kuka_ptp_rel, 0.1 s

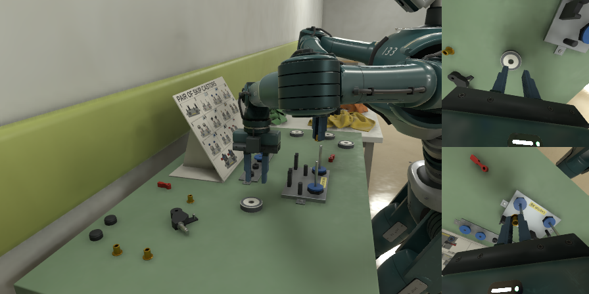R joints 102 20 -98 129 -84 81 62, 275 -31 980, 1 -1 -100, -71 70 -1, 13. L joints 99 50 -108 115 89 -81 -24, 406 211 935, 0 7 -100, -100 -3 0, 30. Torso joints 405. Base. Camera 213 946 1290, 34 -88 -34, -94 -35 -4

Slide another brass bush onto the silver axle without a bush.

R: PTP_REL {A1 -0.09, A2 -0.70, A3 -0.08, A4 -0.16, A5 -0.09, A6 -0.10, A7 1.70}
R: GRIP(0.0)
L: PTP_REL {A1 -0.59, A2 1.59, A3 -0.13, A4 -3.16, A5 -0.45, A6 0.15, A7 -3.61}
